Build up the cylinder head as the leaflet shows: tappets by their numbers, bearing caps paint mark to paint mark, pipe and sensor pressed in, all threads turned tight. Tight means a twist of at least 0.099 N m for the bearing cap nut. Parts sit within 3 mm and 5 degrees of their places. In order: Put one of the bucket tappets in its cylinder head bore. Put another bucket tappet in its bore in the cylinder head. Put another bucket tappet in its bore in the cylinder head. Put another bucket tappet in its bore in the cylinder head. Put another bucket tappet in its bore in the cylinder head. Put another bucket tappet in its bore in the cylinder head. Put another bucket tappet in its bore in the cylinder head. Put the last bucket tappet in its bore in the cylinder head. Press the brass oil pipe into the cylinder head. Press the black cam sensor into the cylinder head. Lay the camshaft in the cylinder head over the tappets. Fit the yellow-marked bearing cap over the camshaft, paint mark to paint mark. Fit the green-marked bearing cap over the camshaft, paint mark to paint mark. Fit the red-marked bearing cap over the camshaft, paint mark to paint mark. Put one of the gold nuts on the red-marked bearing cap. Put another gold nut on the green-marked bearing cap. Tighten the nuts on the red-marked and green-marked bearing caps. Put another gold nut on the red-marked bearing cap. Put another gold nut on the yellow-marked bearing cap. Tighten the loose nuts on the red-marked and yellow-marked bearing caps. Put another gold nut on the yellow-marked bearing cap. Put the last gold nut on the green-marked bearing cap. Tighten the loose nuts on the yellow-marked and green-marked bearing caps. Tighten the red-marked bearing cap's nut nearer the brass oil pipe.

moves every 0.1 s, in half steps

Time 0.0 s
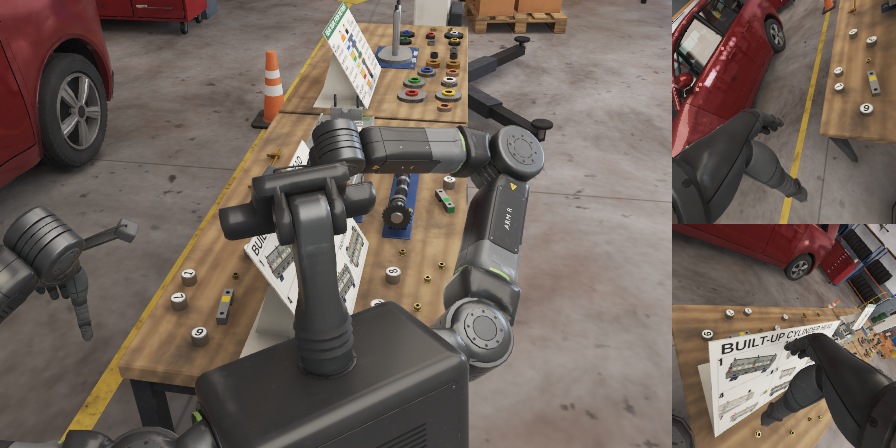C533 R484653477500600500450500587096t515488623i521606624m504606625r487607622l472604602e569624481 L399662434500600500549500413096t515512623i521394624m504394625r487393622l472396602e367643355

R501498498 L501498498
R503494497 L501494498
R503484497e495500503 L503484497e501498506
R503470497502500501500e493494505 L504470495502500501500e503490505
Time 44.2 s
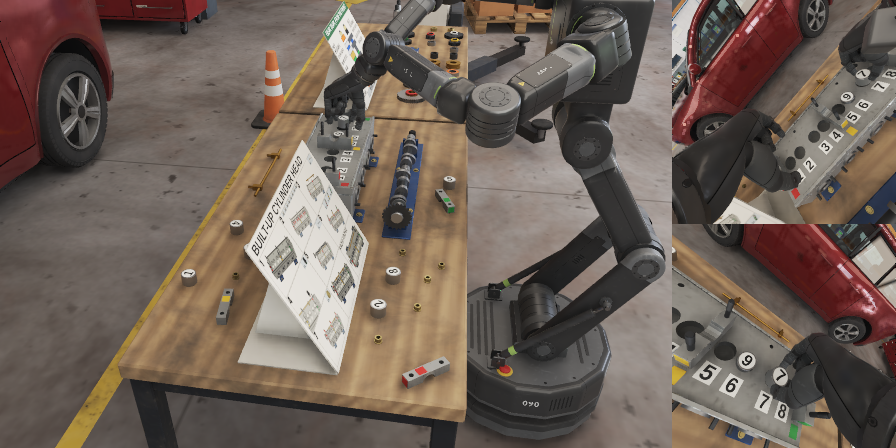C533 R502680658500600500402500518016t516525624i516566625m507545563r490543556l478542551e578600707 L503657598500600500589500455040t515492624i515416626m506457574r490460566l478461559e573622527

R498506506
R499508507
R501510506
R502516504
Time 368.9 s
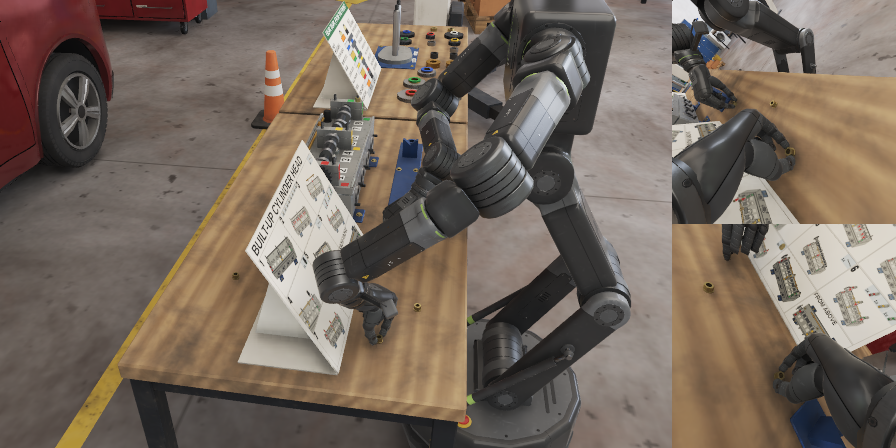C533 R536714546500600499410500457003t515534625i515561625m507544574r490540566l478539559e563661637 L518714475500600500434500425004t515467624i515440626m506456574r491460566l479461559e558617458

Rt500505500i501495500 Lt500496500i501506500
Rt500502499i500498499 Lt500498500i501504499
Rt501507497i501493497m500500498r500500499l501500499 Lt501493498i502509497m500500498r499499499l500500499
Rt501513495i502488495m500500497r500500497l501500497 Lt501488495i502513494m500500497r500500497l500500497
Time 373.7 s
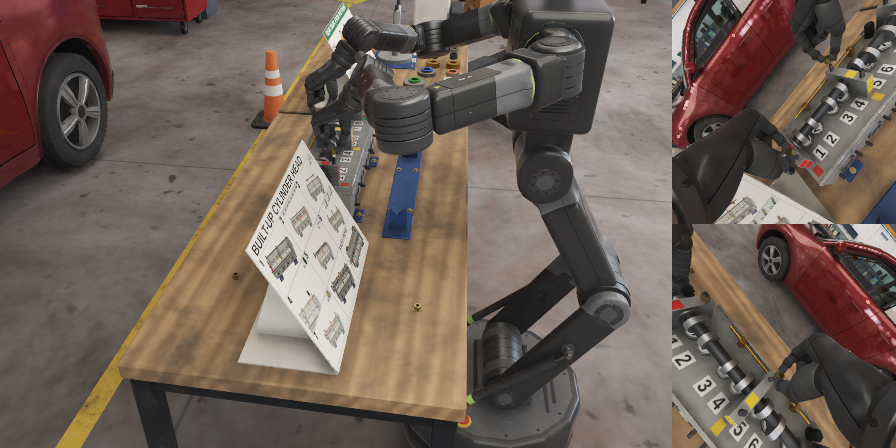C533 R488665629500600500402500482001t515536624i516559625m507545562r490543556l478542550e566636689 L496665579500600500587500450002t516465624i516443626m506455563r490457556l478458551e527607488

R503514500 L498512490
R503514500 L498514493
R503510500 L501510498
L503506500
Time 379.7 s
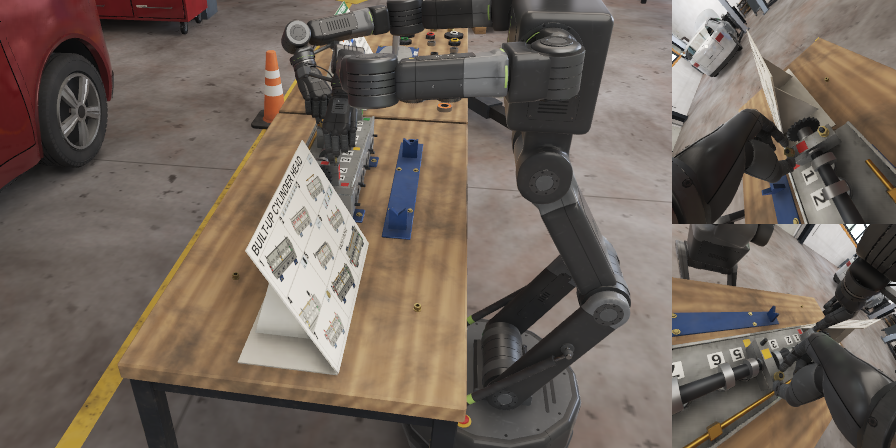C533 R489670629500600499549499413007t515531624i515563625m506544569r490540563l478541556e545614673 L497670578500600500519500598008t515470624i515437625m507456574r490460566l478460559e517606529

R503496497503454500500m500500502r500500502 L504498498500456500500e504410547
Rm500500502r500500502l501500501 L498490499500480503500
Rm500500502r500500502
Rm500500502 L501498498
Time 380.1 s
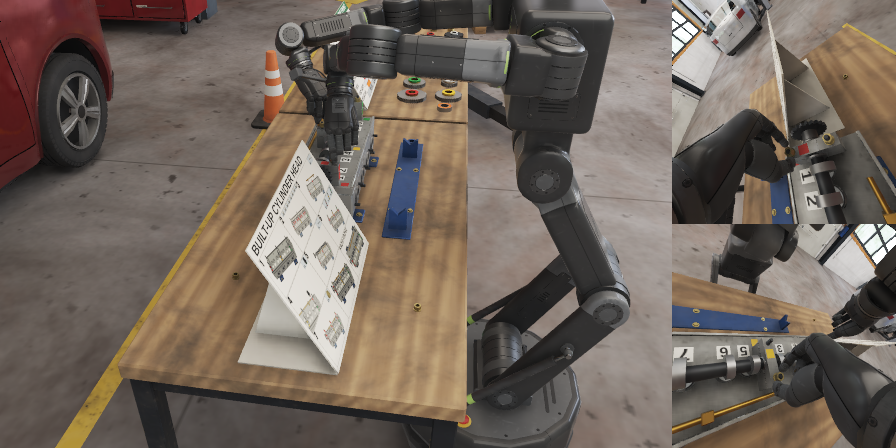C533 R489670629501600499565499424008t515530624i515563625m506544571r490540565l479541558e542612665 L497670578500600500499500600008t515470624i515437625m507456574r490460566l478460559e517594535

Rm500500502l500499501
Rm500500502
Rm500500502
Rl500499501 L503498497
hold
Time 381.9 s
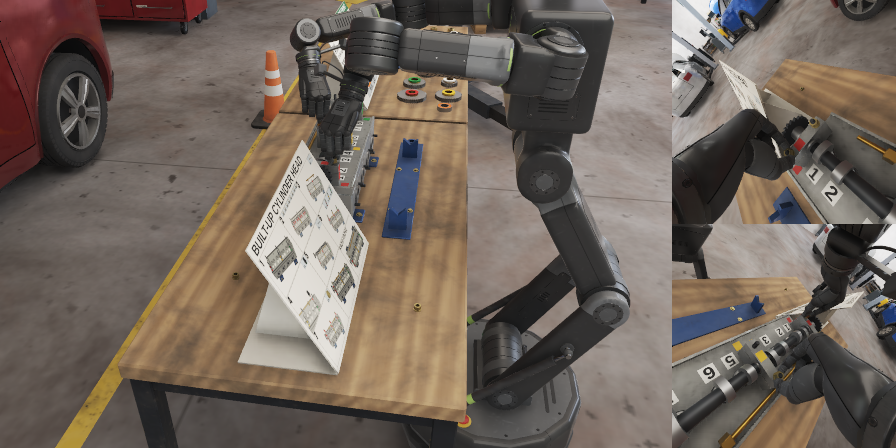C533 R488670629500600501516501401000t514536624i516558625m507544571r490540563l479539557e549613680 L497670578500600500559500581001t515466624i516443625m507456571r490460563l479460557e517590529

R502498501497608500500i503484494m500500497r500500497l501501497e562490586 L501498498500602500500m500500497r500500497l501499498
R501496498497606500500m500500497e553468568 L501496498500600500500m500500497l501500498
R501496498499592502500m500500497r500500497l500500498 L501496498500588500500m500500497r500500497l500500498
R503498500499576502500t504514495m500500497l500500498e520456526 L501498498502572501500m500500497r500500497l500500498
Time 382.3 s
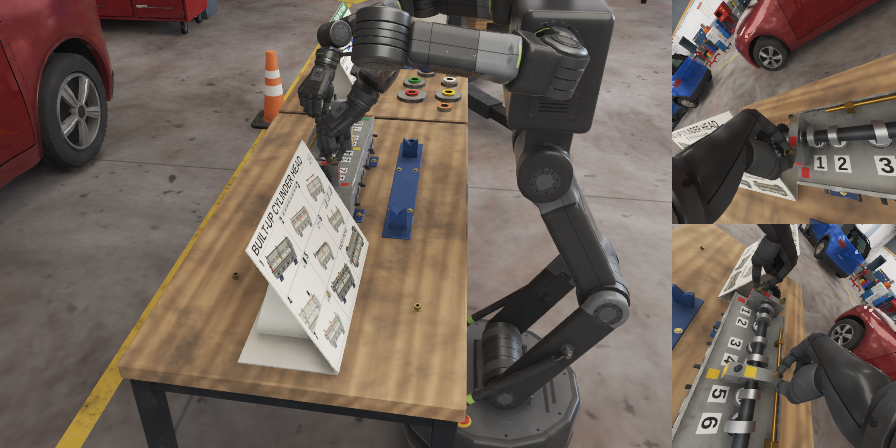C533 R488670629500600501447501415000t514535624i517558625m507544568r490540560l479540554e560607694 L496670578500600499597500524001t515465624i517443625m507456567r490460560l479460554e519583517

R503498500499568502500m500500497r500501497l500500498 L501498498502564501500
R504498498500566500500e507474508 L501496498502564501500m500500497r500499498l500499498e514490444
R504498498498564499500m500500497l500501499e503496503 L501498498500564500500
R504498498498566499500m500501498r499501499 L501498498500564500500e515512437
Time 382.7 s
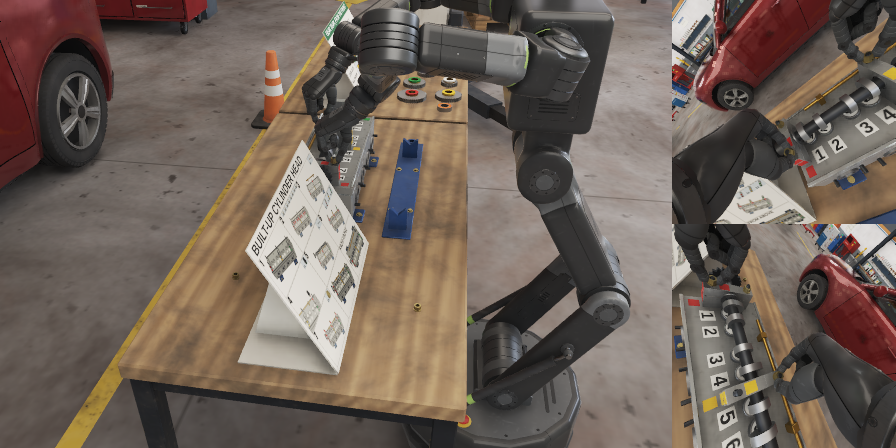C533 R488670630500600500414500449000t514535624i517558625m507544564r490541557l479540552e562601697 L496670578500600499597500477001t515465624i517443625m507456564r490459558l479459552e522581506

R504498498500570500500 L501498498501566498500m500499498r499499499l500499499
R504498498502582501500 L501498498501578498500
R503498497500586500500t504515495m500501499r500501499l500501499 L501498498500582500500
R501496498500566500500 L501498498502562501500i502516493r500499499e512470492
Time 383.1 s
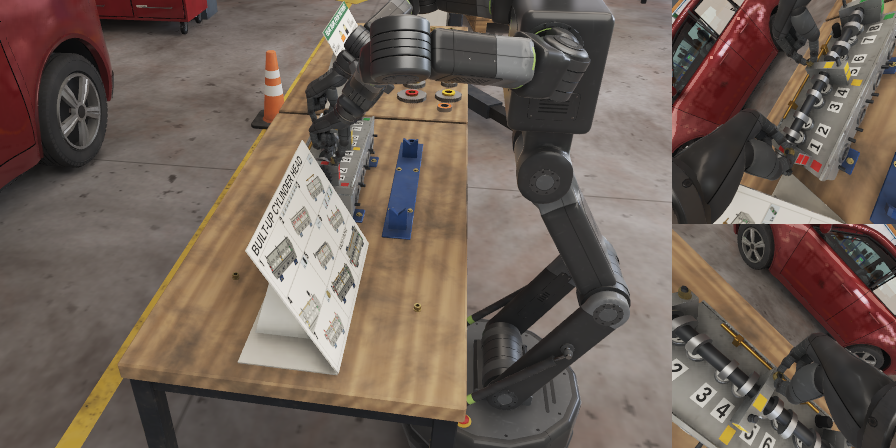C533 R489670630500600499400500504001t514535624i517558625m507545563r490542556l478541551e559604694 L496670578500600499570500429001t515465624i517443625m507455563r490458557l478458551e526581495

R501496498500540500500 L501498498503536500500
R503498497502526501500 L501498498501524498500
R503498497503522500500t505515495i501485494r500501500 L501498498500522500500
R503498497501522498500 L501498498500522500500
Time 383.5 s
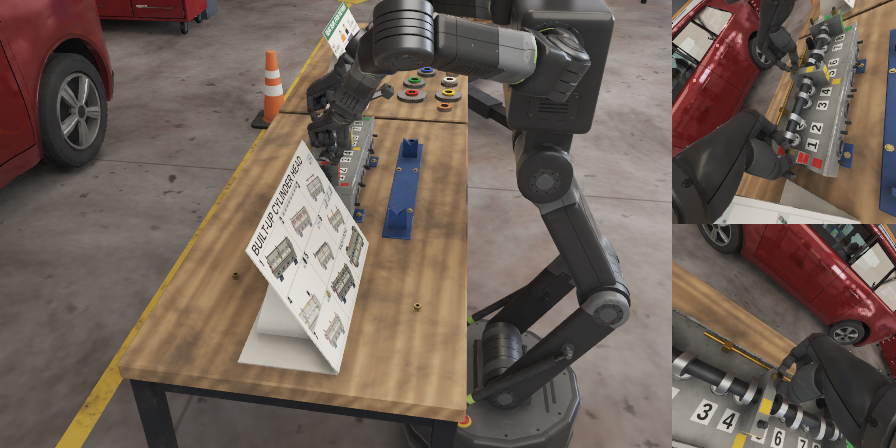C533 R489670630499600500403499524002t515535624i516558625m507546562r490542556l478542551e556605690 L496670579500600500555500416001t515465624i516443625m507455563r490458556l478458551e527575497

R501498498501524498500 L503498500500522500500
R501498498500524500500 L503498500500522500500e501466537
R503498497500522500500e487498482 L501496498500520500500e501480524
R503496497501522498500 L500496497500520500500e500500500
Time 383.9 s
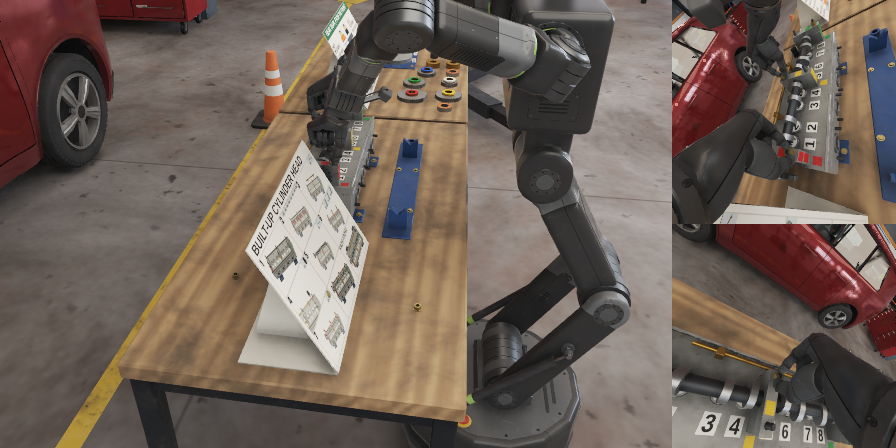C533 R489670630499600500408499538002t516535624i516557625m507546562r490543556l478542551e553606687 L496670579500600500543500410001t515465624i516443625m507455563r490458556l478458551e527569503

R503498497501530498500 L500498500499528502500e495548462
R503498497500540500500 L502498501500538500500
R501498496498546499500 L501496498500546500500e497618431
R501498498500548497500 L503496497500548500500e500608452
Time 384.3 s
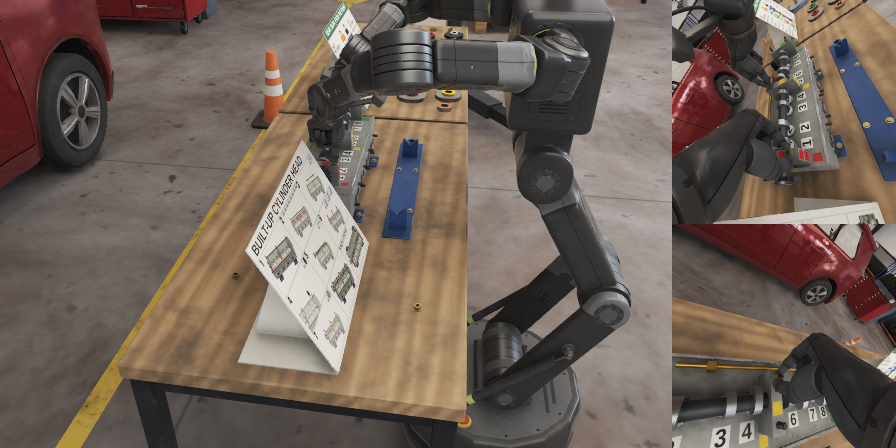C533 R489670630500600500424500565002t515535624i516557625m507546562r490543556l478542551e549607681 L496670579500600499514499401002t516466624i516443625m507455563r490458556l478458551e526585492

R501498498501554498500 L503498500500554500500e498598478
R501498498500572500500 L501498498500570500500
R503498500500590500500e465500428 L501498498500588500500
R503498500500602497500e463474419 L501498498501600498500
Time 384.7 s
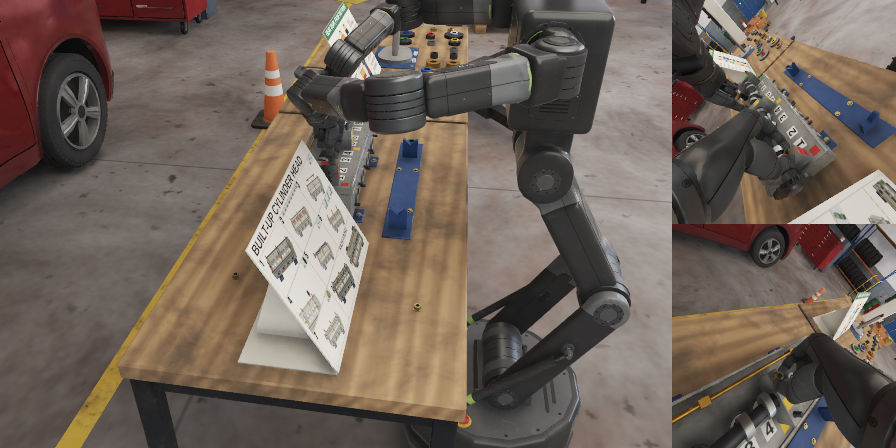C533 R489670630499600500471500596002t516535624i516557625m507546562r490543556l478542551e544609670 L497670579500600500459499409001t516465624i516442625m507455563r490458556l478458551e524602493

R501498498501606498500e467474414 L503498500501602498500t500485495i503516494r500499499
R501498498501592498500e477486427 L503498500500590500500
R503498500501574498500e484486441 L503496500499572502500
R503496500498546499500 L503498500499544502500
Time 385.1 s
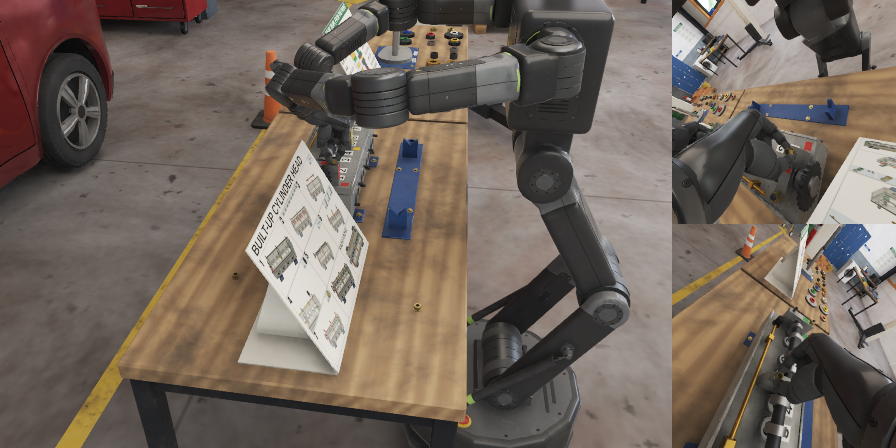C533 R489670629500600501531499595002t515535624i516558625m507546562r490543556l478542551e538604655 L497670579500600501415500448001t515465624i516442625m507455563r490457556l478458551e519605508

hold
hold
R503498500500498500500t503513496i502488496 L502496501500498500500t501488496i502513495
R502498501500488500500t501505499i501495499 L502498501500488500500t501495499i501505499
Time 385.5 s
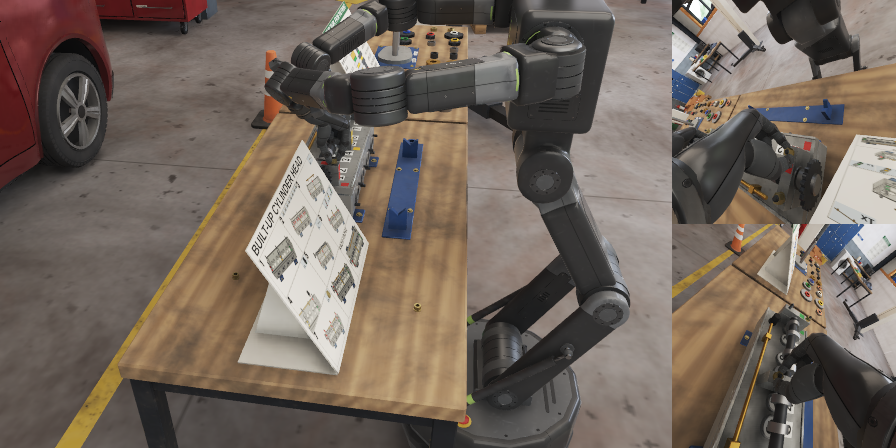C533 R489670629500600500533500594002t516535624i516558625m507546562r490543556l478542551e538604654 L497670579500600501414500449001t514465624i517442625m507455563r490457556l478458551e519606510

R502498501500454500500t500499500i500501500 L502498501500452500500t500501500i500499500
R502498501500418500500t500499500e510468544 L500498500499416502500t500501500
R502498501500398500500t500498500i500501500 L501498498500398500500t500502500i499498500
R502498501500396500500t500498500i500501500 L501496498500396500500t501502500i500499500
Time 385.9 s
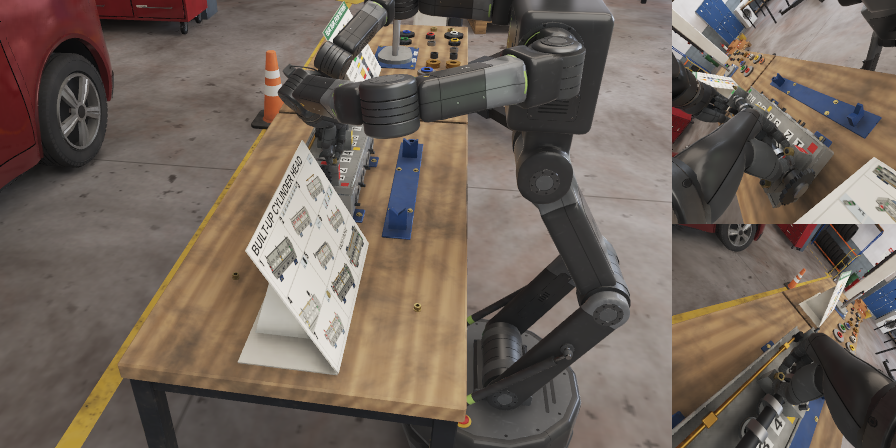C533 R489670629500600500473500596006t516532624i516560626m507546562r490543556l478542551e540599663 L496670578500600499458500409005t514467624i516439626m507455562r490457556l478458551e523605497

R504498501500408500500i500501499e524476560 L503496500502408501500e524468442
R503498503500422500500 L502496501502420501500t500501500i500500499e518446465
R502498501500430500500 L502498501502428501500
R502498501500440500500m500500501r500500501l500500501 L502498501502438501500e507436498
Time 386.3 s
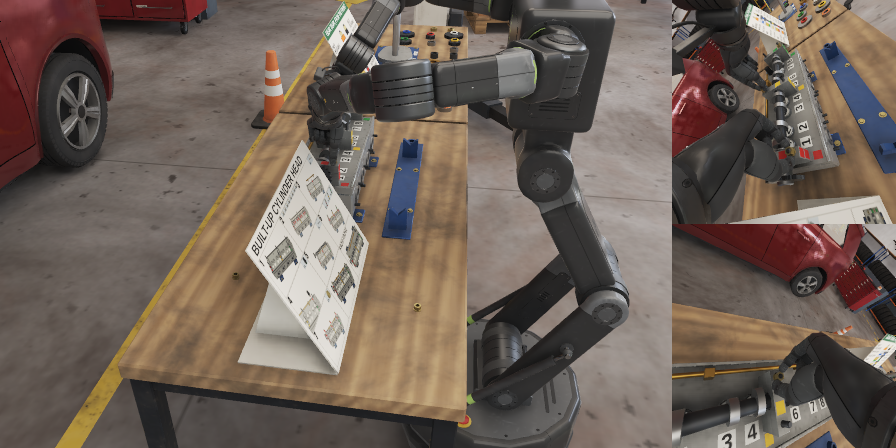C533 R489670629500600500425500566007t516531624i516561625m507546562r490543556l478542551e546593675 L496670578499600500515500401006t514468624i516438625m507455562r490457556l478458551e527595488

R502500501500448500500i499501501m500499505r500499502l500498504 L504500501500448500500m500500502r500501502l500501501
R502496501500452500500t499499500m500498507r500498506l500499503e522492536 L503496500500452500500t500501500i499499500m500501505r500502504l501502503e502468507
R502494501499452502500m500497506r500499504l501498505 L504496501501450498500m500503506l501503504e502506494
R503498500497442500500i500501500m500500505l500500503 L504500501500442497500m499501506r500501506l500501505e502546481
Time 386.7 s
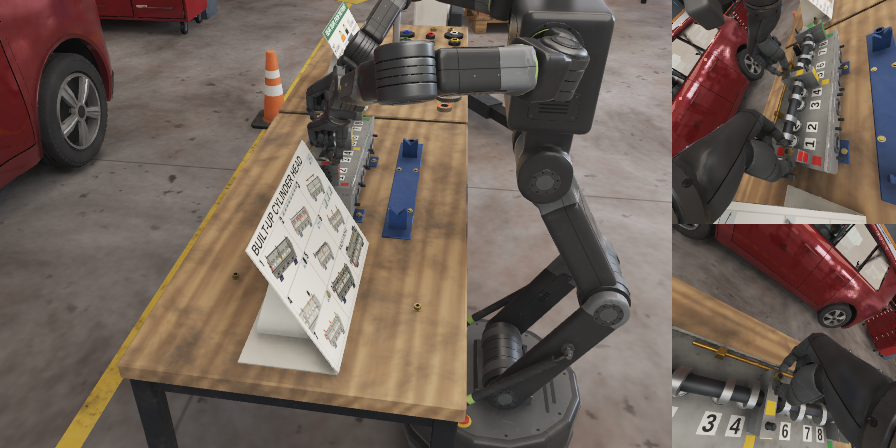C533 R489670629500600500406500533007t515531624i515563626m507543569r490541561l478540556e551592683 L497670578501600500550500413007t514469624i515437625m507457568r490459560l479461555e527588489

R500498500498432499500m499500505r500500502l500500503 L500498500500432500500m499500504e500566484
R502498501500428500500m499501503l500500502 L498496499499424502500t501500500m500499504r500500504l500500503
R502498501499426502500m500500502r500500502e527486530 L498496499500422503500m500499503
R503500500498426499500r500500502l501500501e519472515 L502498501500424503500m500500502r500500502l501500502
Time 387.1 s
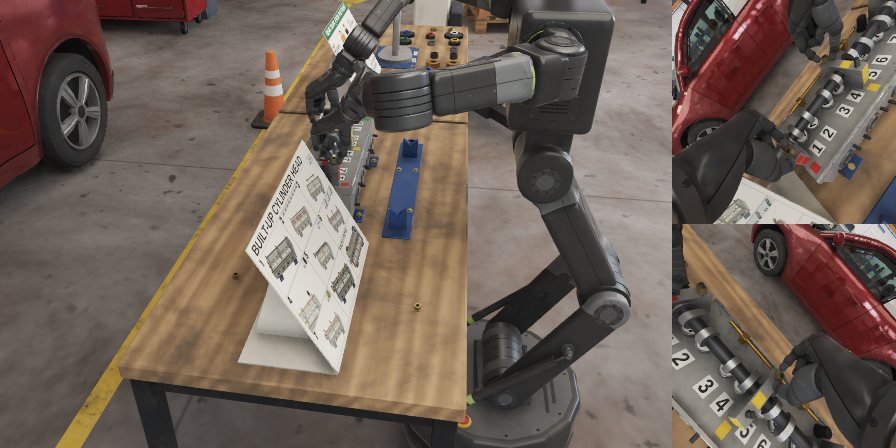C533 R489670629500600501402501480008t515531624i515564626m506543573r490541563l478540558e557590691 L496670578500600500588500452007t515469624i515437625m506456572r490459564l478461558e526599489

R502496501498428499500i500499500m500500501r500500502l501500501 L502498501500428500500m500500502
R500496500499438502500 L503498500500436500500
R500496500499446502500r500499501 L501498498497444500500e480508551
R500498500499450502500r500499501e504530511 L503500500497448500500
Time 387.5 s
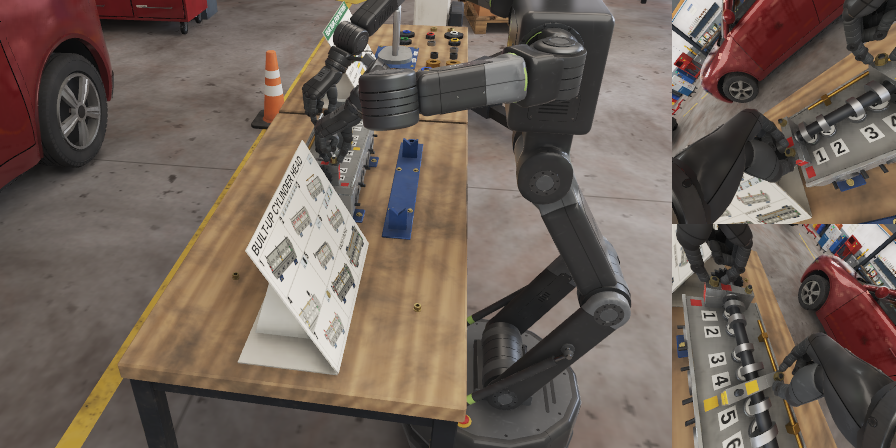C533 R488670629501600500420500440008t515531624i515563626m506543574r490540565l479540559e559587692 L496670578500600500600500496007t515469624i515437625m507457574r490459566l479461559e522602498

R500498500499446502500e506566518 L502498501500448500500
R503498500502438501500e506594515 L503500500500440500500e484510554
R504498498502432501500e500602503 L503498500498434499500
R501496498500426500500e485582480 L502496501498428499500
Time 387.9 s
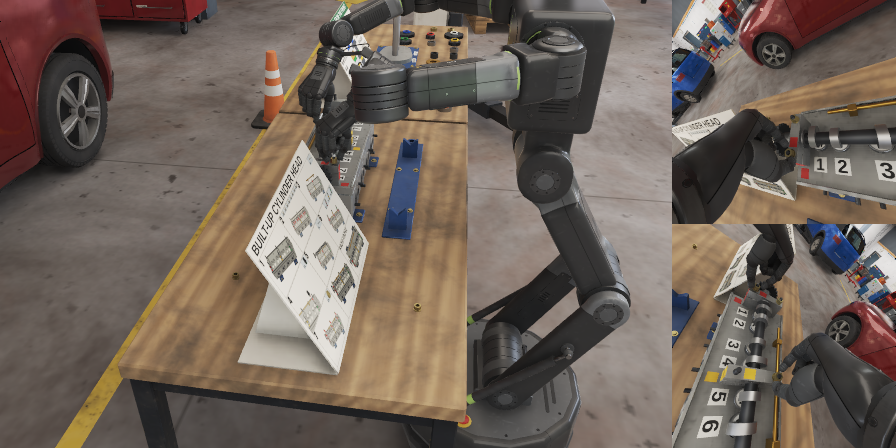C533 R488670629500600500456500410008t515530624i515563626m506543574r490540566l479540559e560604695 L496670578500600500591500541007t515469624i515437625m507457574r490459566l479461559e519604509

R503502500500414500500 L504502498498414499500e488498572
R503498497500402500500 L504500498500402500500e489460586
R504496495500394500500 L501496498499396502500e492442589
R504498495500396500500 L501496498500398500500e499466571
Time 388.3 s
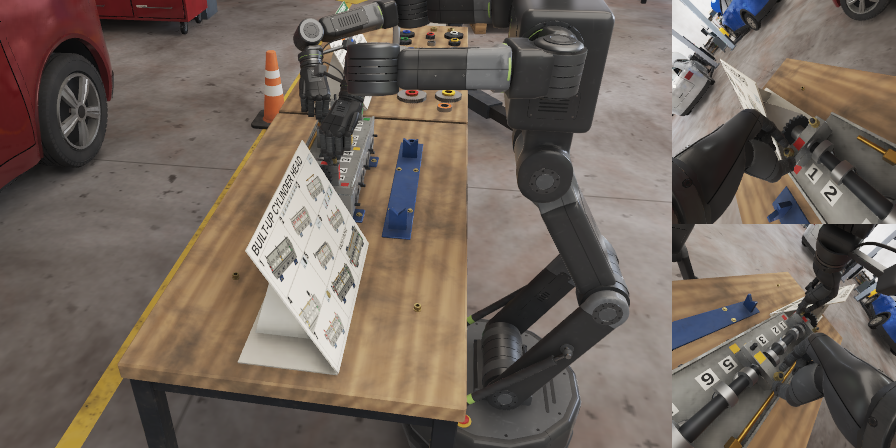C533 R489670629500600499526499403008t515530624i515563626m506543574r490540566l479540559e551611682 L497670578500600500542500591007t515469624i515437625m507457574r490459566l479461559e517599526

R503498497502412501500 L503496497500414500500e501484552
R503498497502434501500 L504498498498434499500e504484537
R503494497502464501500 L501494498500464500500
hold
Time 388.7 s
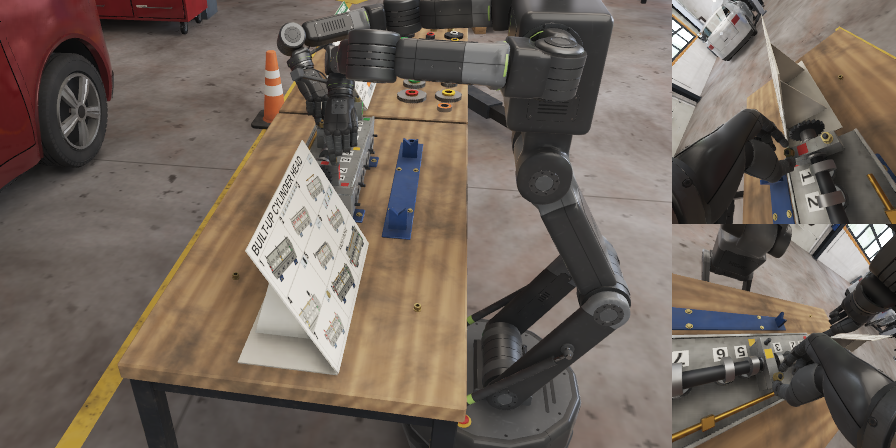C533 R489670629500600498562499421008t515530624i515563626m506543574r490540566l479540559e543612668 L497670578500600500503500600007t515469624i515437625m507457574r490459566l479461559e517596534

R502496501504498501500
R502498501
hold
R501498498500496500500t500503500i500496500 L501498498500500500500t500497500i500502500
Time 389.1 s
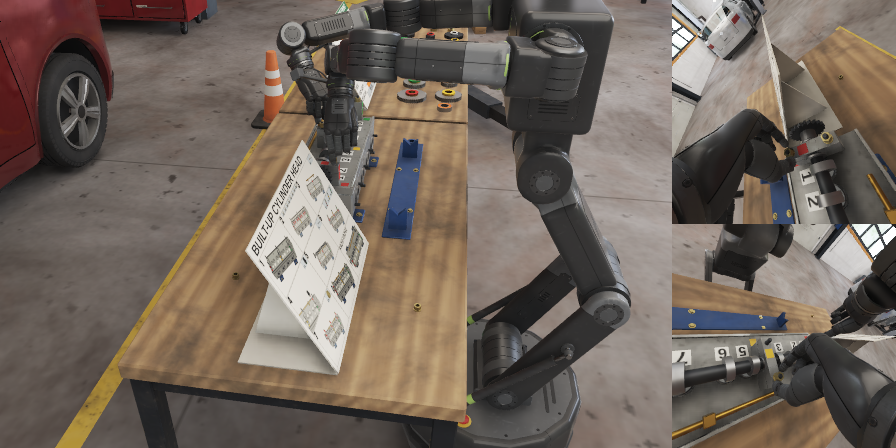C533 R489670629500600500562500422008t515531624i515563626m506543574r490540566l479540559e543611667 L497670578500600500503500600007t515469624i515437625m507457574r490459566l479461559e517596534

R503498500500482500500t500504500i500494500 L501498498500492500500t500496500i500503500
R504498498500472500500t500504500i500494500 L503498500500488500500t500496500i500503500
R503498497500480500500t500504500i500497500 Lt500501500i501504500
Rt500504499i501495498 L503498497500500500500i500504500
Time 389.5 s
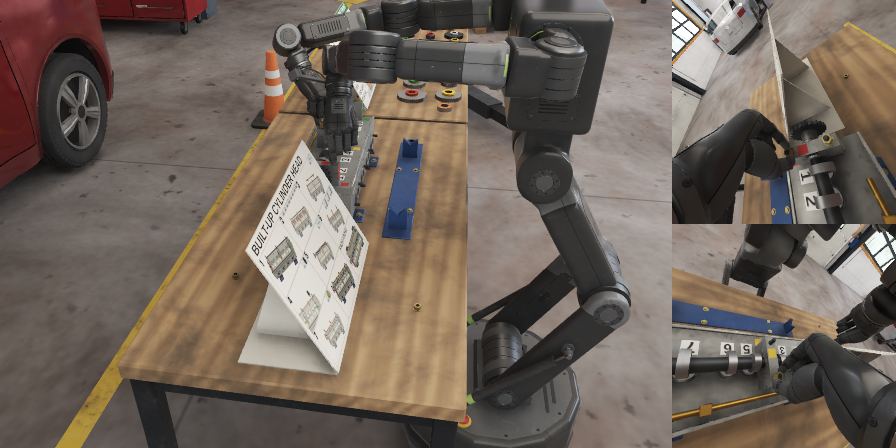C533 R489670629500600499572499431003t515534625i516559626m506543574r490540566l479540559e541611662 L497670578500600500498500600004t515467624i516441625m506457574r490459566l479461559e517597535

R503498500502504501500t501510497i502489496m500500498r500501498l500500499 L503498497500504500500i500504500
R503498500502516501500t501516494i503483493m500500497r500500497l500500497 L501498498500516500500t500495499i500503499
R502498501500552500500t501517494i503483493m500500497r500500497 L501498498500552500500t501488497i502508497m500500498r500500498l500500498e500478490
R502498501500588500500i503482493m500500497r500500497l501500498 L501498498502586501500t501483495i502514494m500500497r500500497
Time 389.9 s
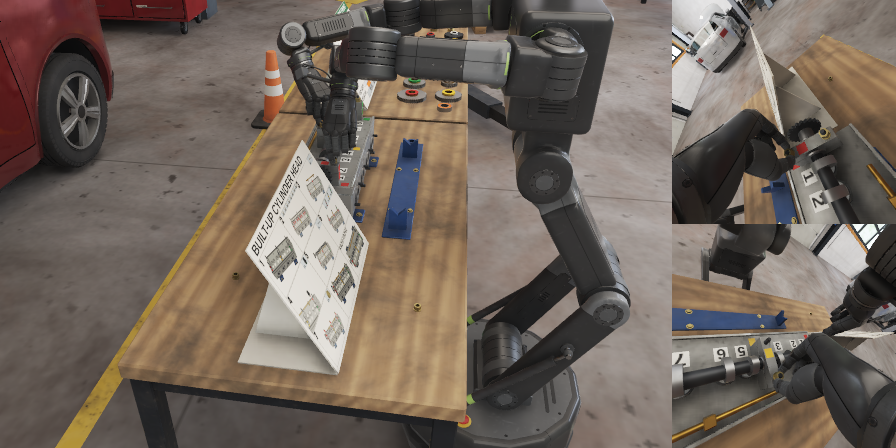C533 R489670629500600501552500415000t515535624i516557625m506544571r490540563l479540556e543612668 L497670578500600500524500597002t515467624i516443625m507456573r490459564l479461558e517595533

R502496501500608500500t502516494m500500497r500500497l501501498 L501498498502604501500t501483494i502514494m500500497l501500497
R502498501499610502500m500500497r500500497l501501498e564498603 L501498498500606500500t501483494m500500497r500500497e503466451
R500496500499608502500m500500497r500500497l500500498 L501498498500604500500m500500497r500500497l501499498
R500496500499602502500m500500497l500500498e551466567 L501498498500598500500i503515495m500500497l500500498e509470438
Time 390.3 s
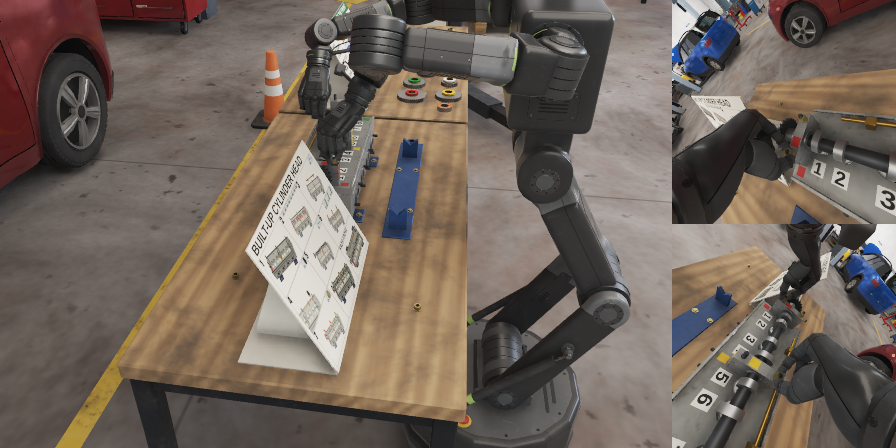C533 R489670629501600501476501403000t514535624i516558626m506544567r490540559l479540554e556611689 L497670578500600500585500553001t516465624i516443625m507456569r490459561l479460555e518587523

R500498500499588502500m500500497r500501497l500500498 L501496498500584500500t501484495i503515494m500500497r500500497l500500498
R502496501499574502500 L501496498502570501500
R502496501499566502500t503516494m500500497l500501498e512456514 L501498498502564501500m500500497r500499497l500499498e511488448
R503498500499564502500m500501498r499501499 L500498500500562500500
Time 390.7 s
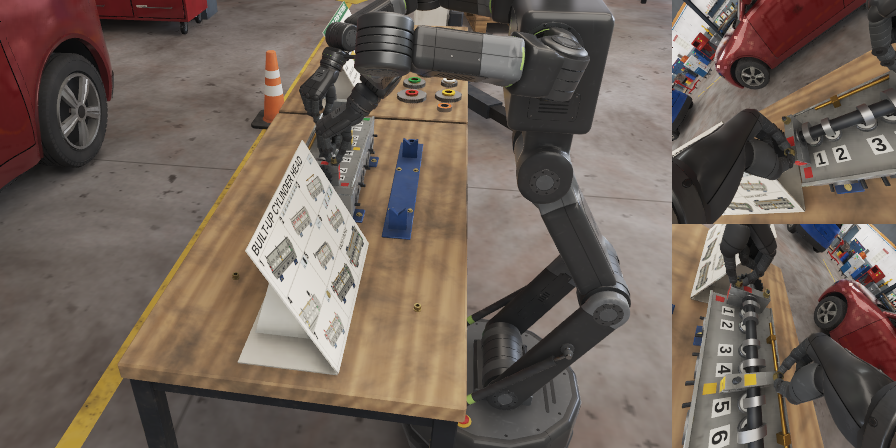C533 R488670629500600500429500430001t515535624i516557625m506544564r491541557l479541551e561602696 L496670578500600499600500501001t516465624i517443625m507456566r490459558l479460553e520584511

R503498500500562500500e505488504 L500498500500560500500m500500497l500499498
R503498500500562500500 L501498498503560500500m500499498r499499499
R503498500500566500500t503516495m500500499r500502499 L501498498503562500500e517512437
R503496500500576500500 L501498498500572500500
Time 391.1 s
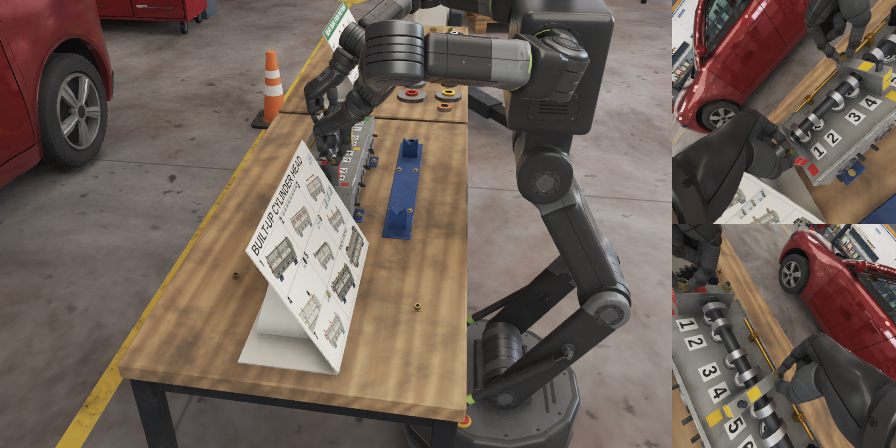C533 R488670629500600500407500464001t514535624i516557626m506545563r490542556l478541551e561601696 L496670578500600500593500462001t515465624i517443625m507455563r490458557l478459552e524584499

R503498500500584500500 L501498498500582500500m500500499r500499499l500499499
R503498500500572500500 L503498500501568498500
R503496500500544500500 L500498500503540500500
R503496500500528500500 L500498500500524500500
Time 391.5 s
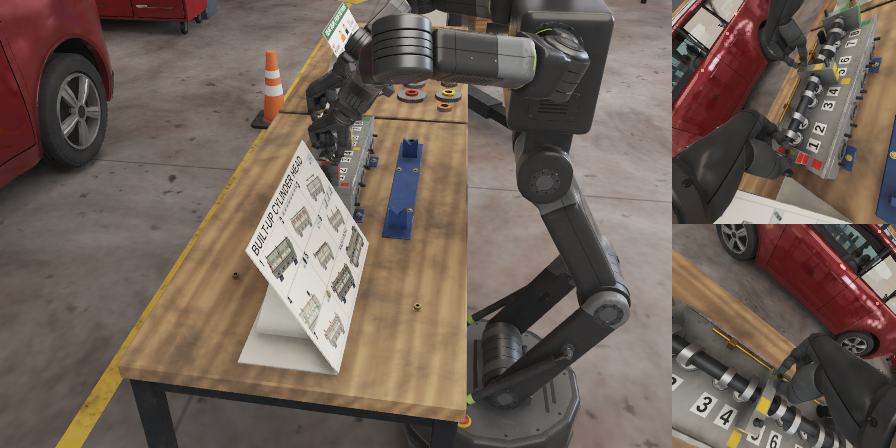C533 R488670630500600499401500514001t514535624i516557625m506545563r490543556l478541551e557604691 L496670578500600500564500423001t515465624i517442625m507455563r490457556l478458551e526580494

R503498500500522500500 L503498500500520500500e502474514
R503498500501522498500 L502498501500520500500
R503496500501522498500t504517494 L503498500501522498500
R503498500500522500500 L503498500501522498500
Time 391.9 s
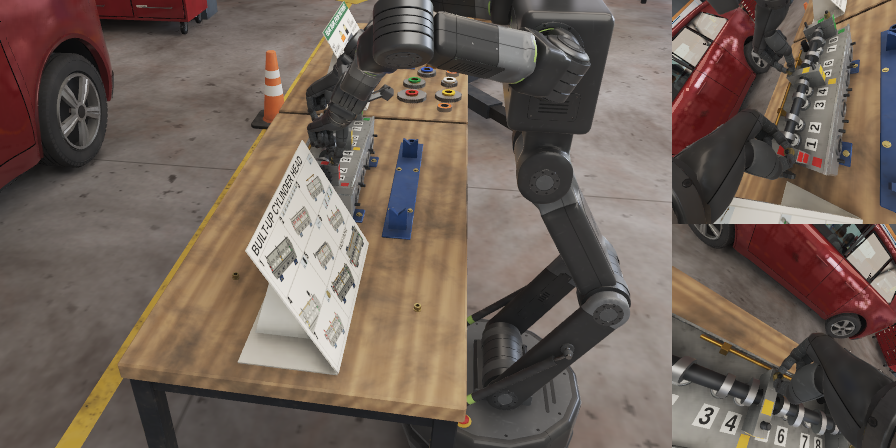C533 R488670630500600500404500528001t515535624i516557625m506545563r490543556l478541551e554604689 L496670578500600500552500415001t515465624i517442625m507455563r490457556l478458551e527574498

R503498500500522500500 L503498500500520500500e501464537
R503496500500520500500 L501498498499520502500e500478526
R504496498500520500500 L500498500499520502500
R504498498502530501500 L502498501500528500500t503485495
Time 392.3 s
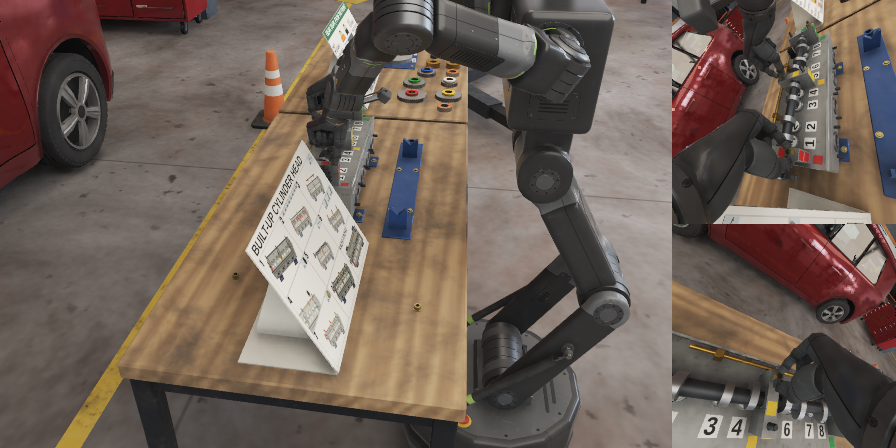C533 R489670630500600499409500542001t515535624i516557625m506545563r490543556l478541551e552605686 L496670578500600499539500408001t516465624i517443625m507455562r490457556l478458551e527570502

R501498498501542498500 L503498503500542500500
R503498497501550498500e475504461 L503498497501550498500t502482494i501513495e498622432
R503498500500550500500 L503498497500550500500e499602463
R503498500500560500500e488506477 L503498500502558501500e497598485
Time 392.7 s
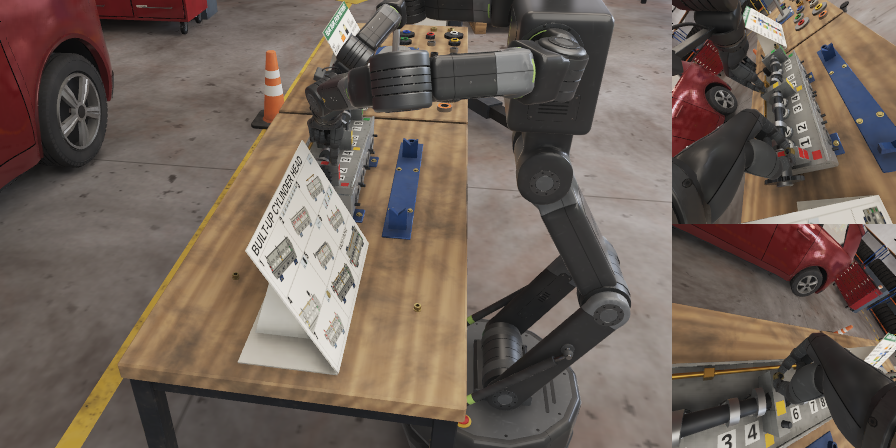C533 R489670630500600500433500574001t515535624i516557625m506545563r490543556l478541551e548607679 L496670579500600499502499400001t517465624i516442625m507455562r490457556l478458551e526592490

R503498500500580500500 L503498503500580500500t501485494i503516494e490596512
R503498500501598498500e463502419 L503498500500596500500
R503498500501606498500e465482416 L503498500500604500500
R503498500500600500500e472478423 L503498500500600500500
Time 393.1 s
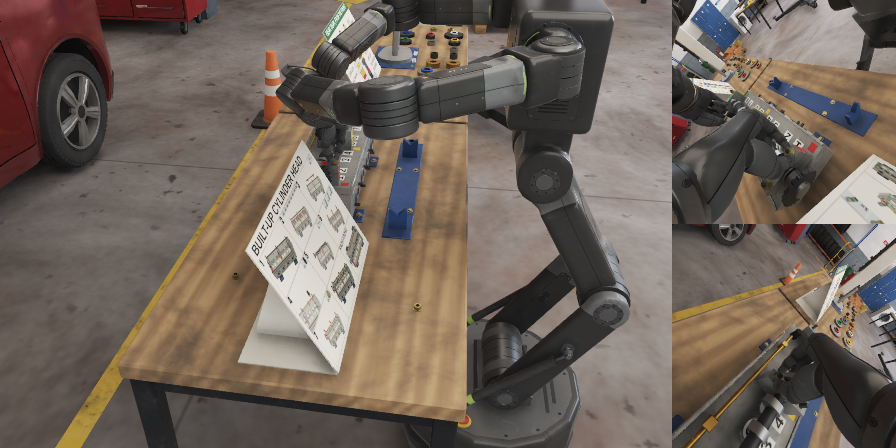C533 R489670630500600500498500600001t515535624i516557625m506545563r490543556l478541551e541607664 L496670579500600500437500422001t517464624i516442625m507455562r490457556l478458551e522606498

R503498500500586500500e480482435 L504498501500586500500
R503496500500562500500 L504496501500562500500
R503496500500532500500e493496474 L503498500499532502500
R503498500
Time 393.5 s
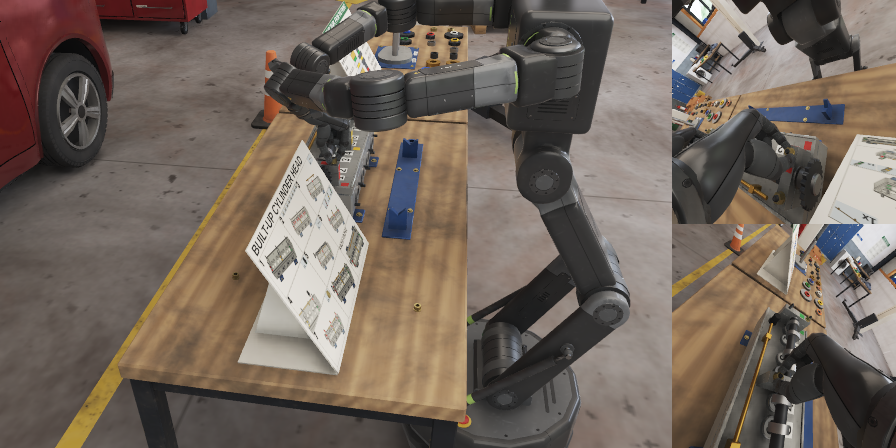C533 R489670629500600500535500594001t515535624i516557625m506545563r490543556l478541551e538605654 L497670579500600501413500451001t516465624i516442625m507455562r490457556l478458551e519607510

hold
hold
R503498500500498500500t502510497i502490497 L503498500500498500500t500491497i501510496
R503498500500488500500t500502500i500498500 L503498500500488500500t500498500i500502500
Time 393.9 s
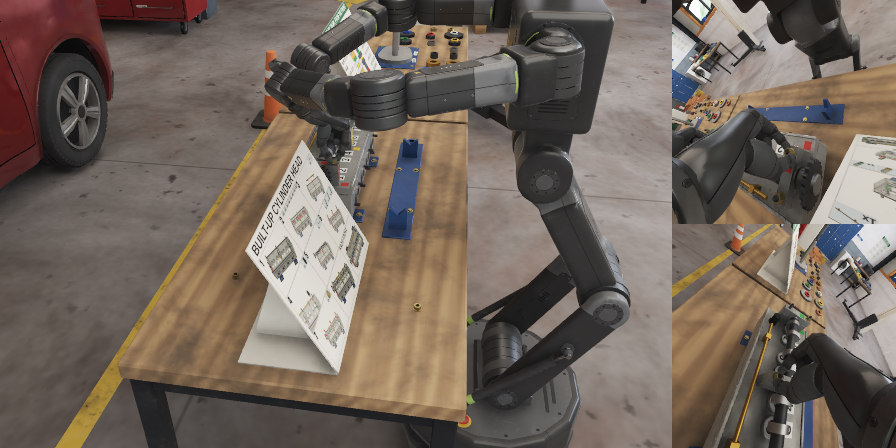C533 R489670629500600500533500594002t515534624i516558626m506545563r490543556l478541551e538604654 L497670579500600500414500449001t516465624i516442625m507455562r490457556l478458551e519607510

R502498501500454500500t500499500i500501500 L501498498500452500500t500501500i500499500
R502498501500416500500t500498500 L501498498500416500500t500501500i500498500
R502498501500398500500i500501499e518464561 L501498498500398500500t501502500i500498500e528486415
R502496501499398502500t500498499i500502499 L500498500500398500500
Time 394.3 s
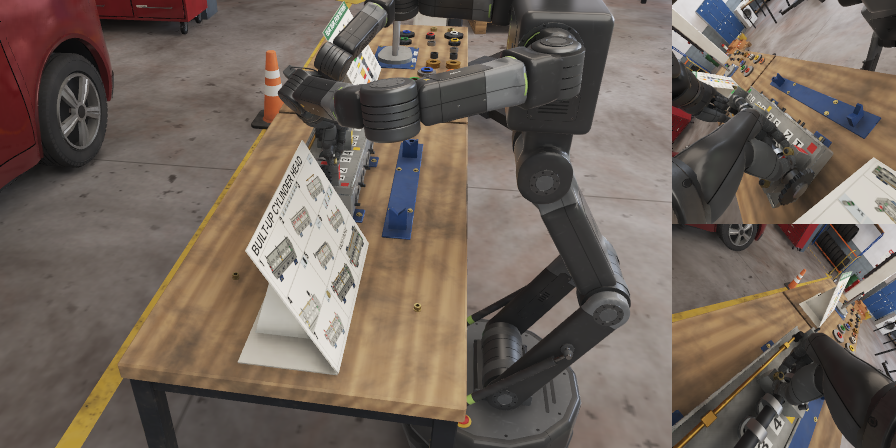C533 R489670629500600500482500598006t515532624i516560626m506545563r490543556l478541551e540599663 L497671578500600500450500414005t516467624i516439626m507455562r490457556l478458551e523606497

R502496501499410502500t500497499i500502499 L502496501502408501500e525460440
R502498501500422500500t500498500e526476554 L502496501502420501500i500501499
R502500501500430500500t500500501i500502500m500500502r500499501l500499501 L502496501502428501500
R500496500499436502500r500499502l501498503 L500496500502434501500
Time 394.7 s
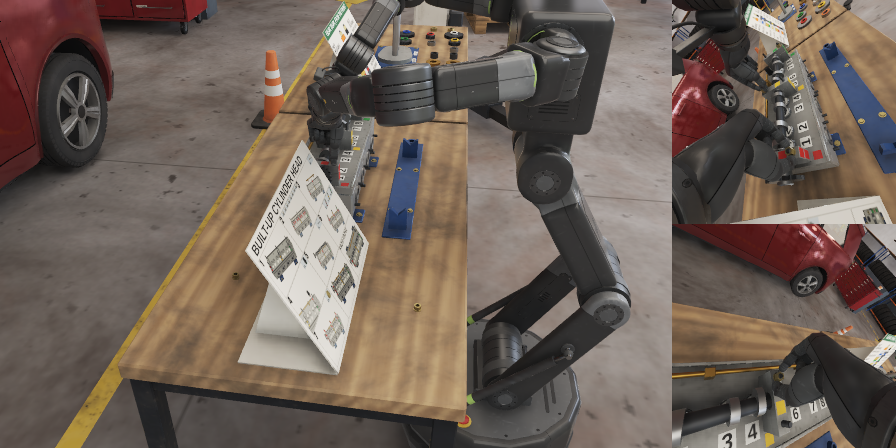C533 R489670629500600500424500566009t515530624i516563625m506545564r490543556l478541551e546594675 L496670578500600500515500401006t517468624i516439625m507455562r490457556l478458551e527596488

R502500501500444500500m500499507r500498506l500498505 L503500500500442500500i500499500m500500501
R500496503500448500500m500499504r500499504 L504498501500446500500r500500501l500500501e502482501
R502496501499444502500m500498505r500499507 L506498502500444500500e502524491
R503498500499434502500m500499504r500499505l500501503 L503498500500434500500t499500500m500500502r500501502l501502502e501562486
